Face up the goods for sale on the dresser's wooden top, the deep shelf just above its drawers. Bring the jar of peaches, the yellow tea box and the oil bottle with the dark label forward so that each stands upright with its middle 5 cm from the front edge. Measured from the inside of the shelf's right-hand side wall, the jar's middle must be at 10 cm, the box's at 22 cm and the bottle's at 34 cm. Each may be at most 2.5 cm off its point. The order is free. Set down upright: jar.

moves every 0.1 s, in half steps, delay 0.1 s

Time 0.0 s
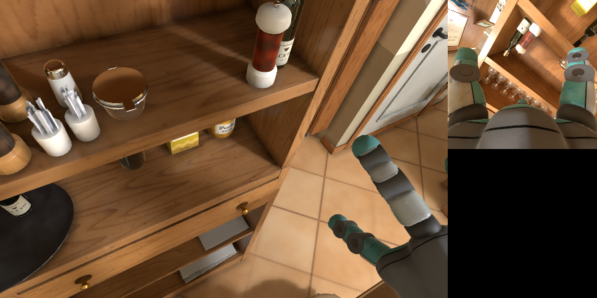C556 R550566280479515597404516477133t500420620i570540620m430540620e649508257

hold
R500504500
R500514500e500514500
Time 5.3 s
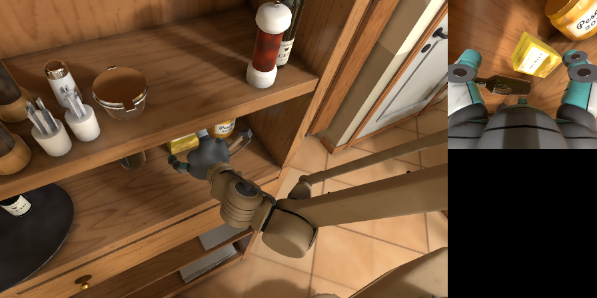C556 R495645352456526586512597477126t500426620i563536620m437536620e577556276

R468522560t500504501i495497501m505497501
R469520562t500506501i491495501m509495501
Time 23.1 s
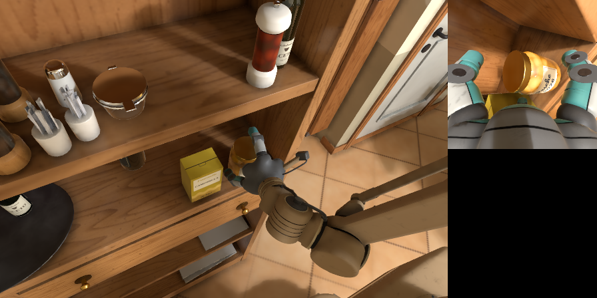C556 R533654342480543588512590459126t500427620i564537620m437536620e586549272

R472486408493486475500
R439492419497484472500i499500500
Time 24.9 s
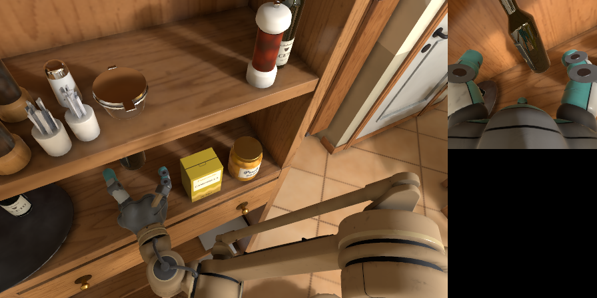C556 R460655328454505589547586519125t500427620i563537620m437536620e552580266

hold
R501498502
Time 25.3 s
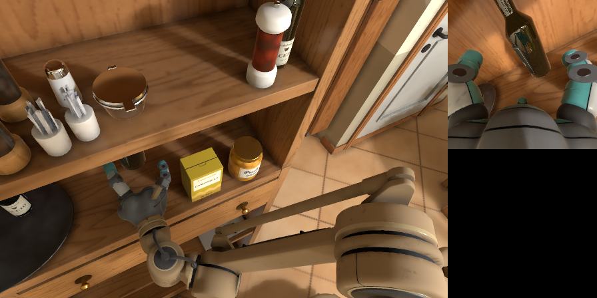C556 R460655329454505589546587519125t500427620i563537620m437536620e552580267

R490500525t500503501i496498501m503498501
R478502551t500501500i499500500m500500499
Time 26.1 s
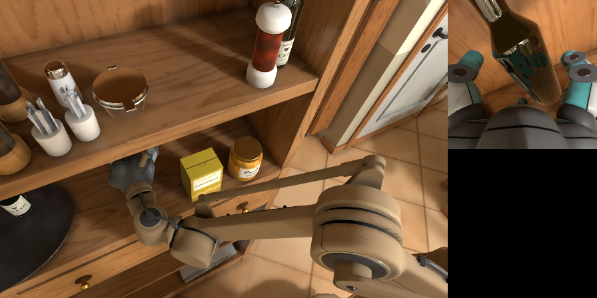C556 R449657351454506589547587518123t500428620i562536620m438536619e550590277

R492500519
hold
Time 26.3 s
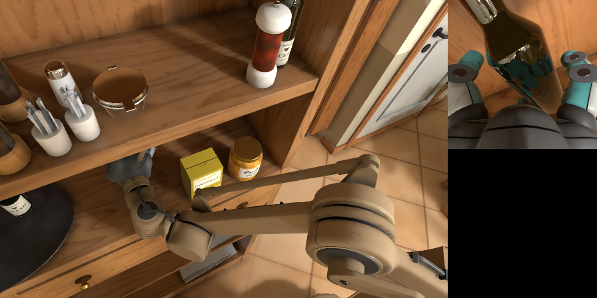C556 R448657354454506589547587519123t500428620i562536620m438536619e550591278

hold
hold
R500498500t500503500i497498500m504498500
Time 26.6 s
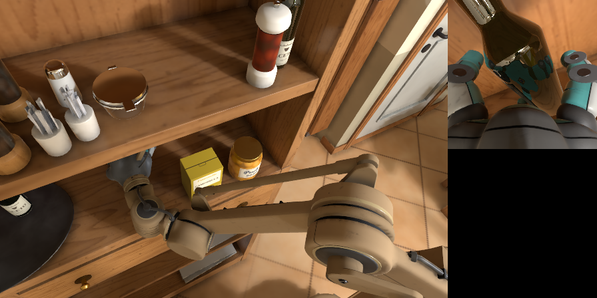C556 R448657354454505589546587519123t500428620i562536620m438536619e550591278

Rt500507500i494497500m507496500
Rt500509500i492495500m509495500
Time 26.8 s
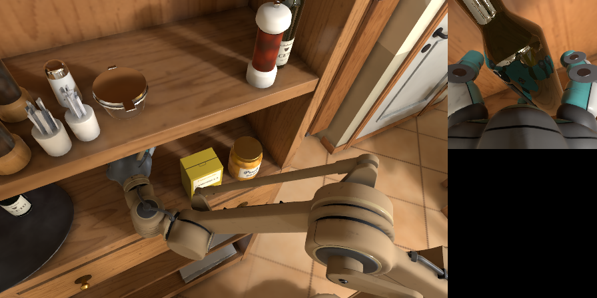C556 R448657354454505589546587519120t500429620i561535620m439535619e550591278

Rt500511500i491495500m510494500
Rt500511500i490494500m510494500
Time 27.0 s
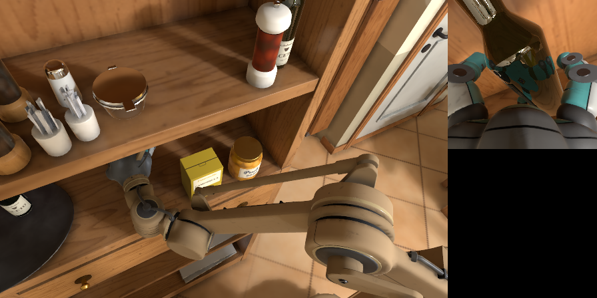C556 R448657354454505589546587519105t500437620i555532620m446531619e550591278

Rt500511500i490494500m510494500
Rt500511500i501500500m511494500
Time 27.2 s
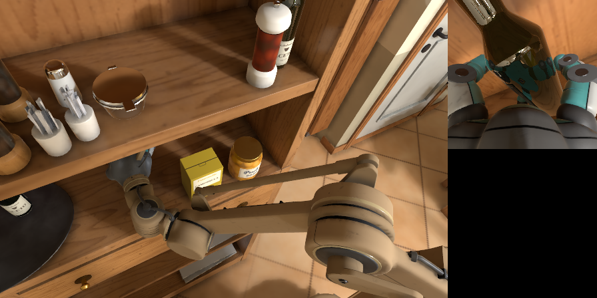C556 R448657354454505589546587519094t500444620i551530620m451528619e550591278

Rt500512500m511494500
Rt500512500m499501500
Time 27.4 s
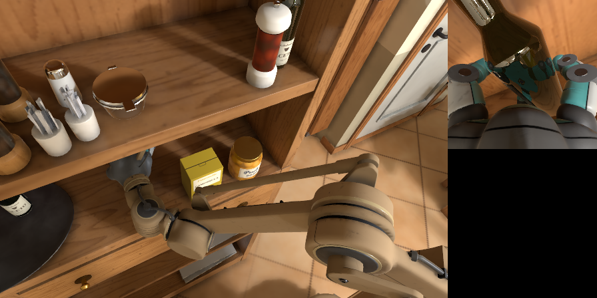C556 R448657354454505589546587519090t500448620i552530620m454526620e550591278

Rt500512500
Rt500503499i494496500m505497499
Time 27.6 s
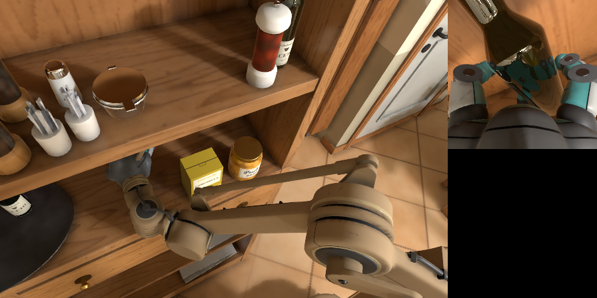C556 R447657354454505589546587519087t500454621i554531620m455526620e550591278

Rt500509496i483490499m517490496
Rt500515493i473484495m526485491
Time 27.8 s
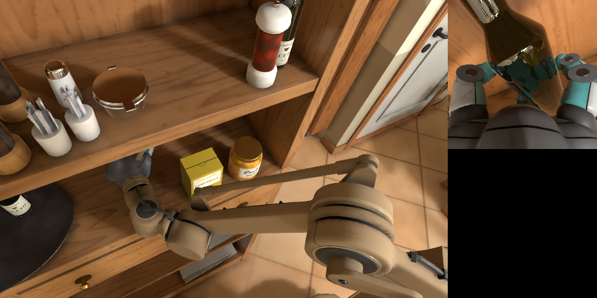C556 R448657354454505589547586519085t500454620i554531620m456525619e550591278

Rt500517493i472484494m524486490
R504492499t500517494i470482493m524486489
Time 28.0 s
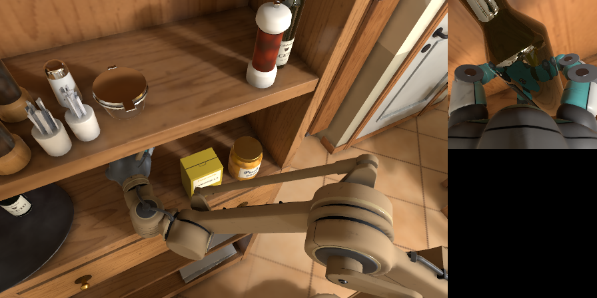C556 R448657354454506589547587519077t500459618i553531619m461522619e550591278

R503482497t500514495
R506474492t500512496m521489491
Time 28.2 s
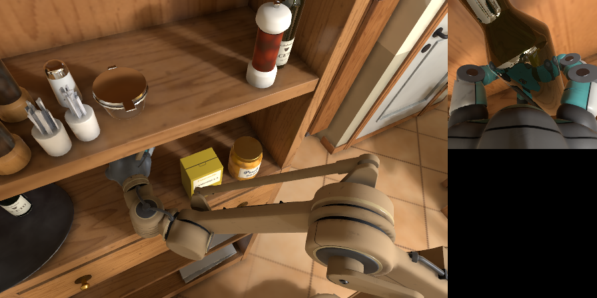C556 R448656354454506589546587518073t500462617i555531619m465520618e550591278

R510470485
R510474483
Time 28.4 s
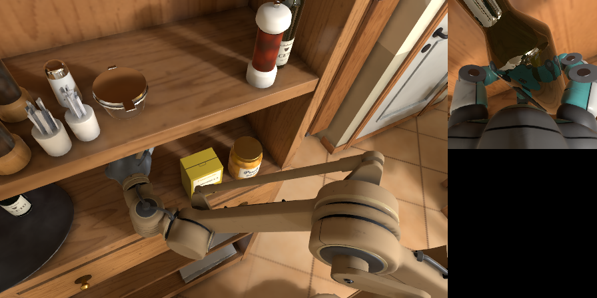C556 R449653352454506589546587518071t500464617i555532619m468518617e551588277

hold
R503494497
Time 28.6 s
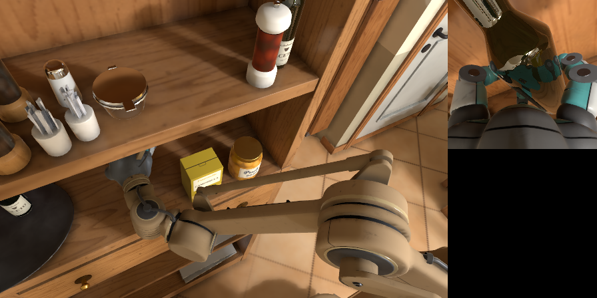C556 R449652351454506589546587518071t500464617i555532619m468518617e552586277

hold
hold
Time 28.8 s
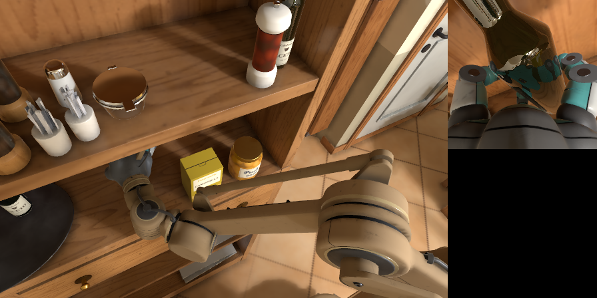C556 R449652351454506589546587518071t500464617i555532619m468518617e552586277

R502494499501500498500
R503494497
R513494480
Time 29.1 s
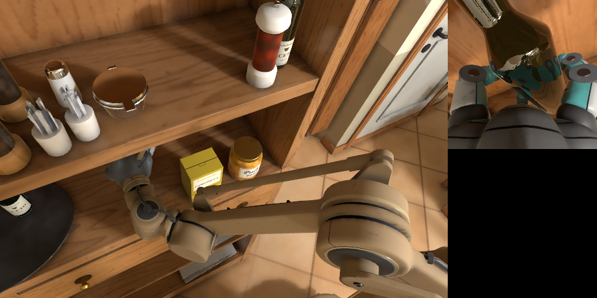C556 R449652351454506589547587519071t500464617i555532619m468518617e552586276

R527492460
R539490442
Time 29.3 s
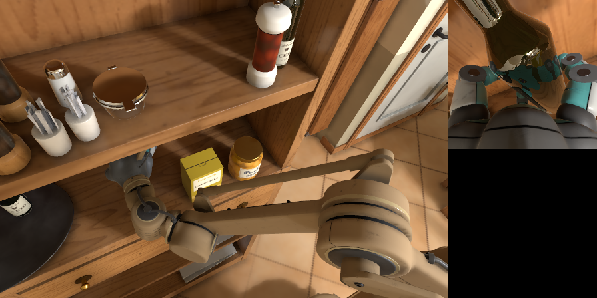C556 R451652349454506589547587519071t500464617i555532619m468518617e552584275

R546492432
R547494428
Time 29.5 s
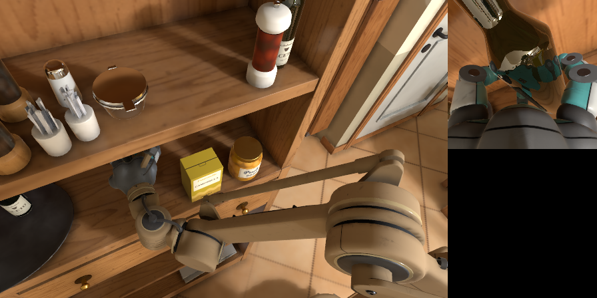C556 R455651342454505589546587519070t500464617i556532619m468518617e553580272

R547496428
R546498432
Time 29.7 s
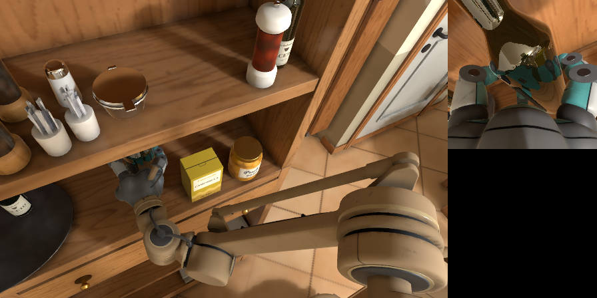C556 R460651335454505589546587519070t500464617i556532619m468518617e555577268

R541502437
R534510448
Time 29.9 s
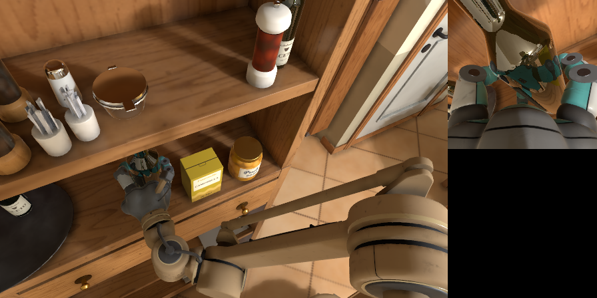C556 R463651329454505589546587519070t500464617i556532619m468518617e555576266

R525516462
R513520480
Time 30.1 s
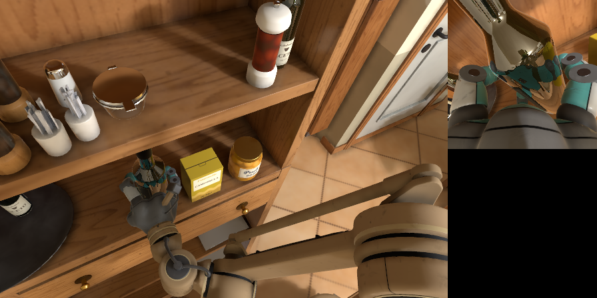C556 R468653322454505589546587519070t500464617i556532619m468518617e555575263

R506520492
hold
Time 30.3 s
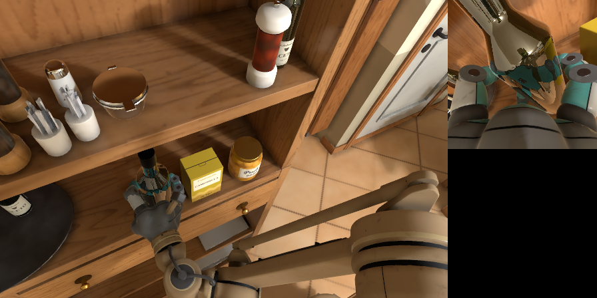C556 R469656321454505589546587519070t500464617i556532619m468518617e554577263

hold
R502502499
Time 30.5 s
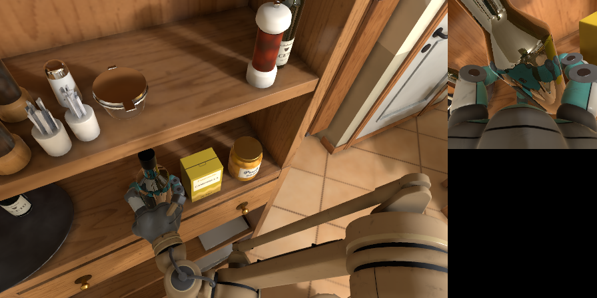C556 R469656321454505589547586519070t500464617i556532619m469518617e554577263

hold
R504504499i469482494m514492493
Rt500499502i476486500m504497500
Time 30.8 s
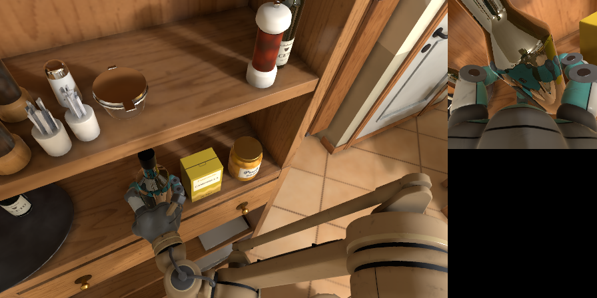C556 R469656321454506589547586519070t500464617i556532619m469518617e554577263

R501504498t500477506i496498504m482510506
Rt500464503i507504501m469518503
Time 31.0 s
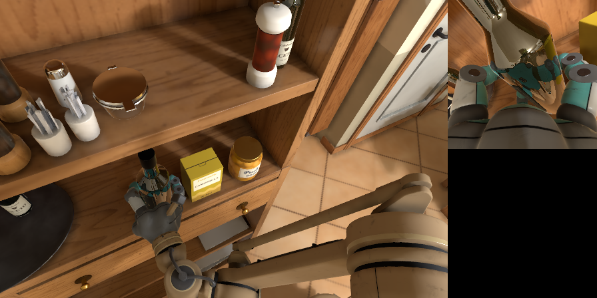C556 R469656321454506589547586519076t500459620i556533620m467519619e553577263

Rt500462498i511506499m464521499
Rt500476497i513507498m473516496
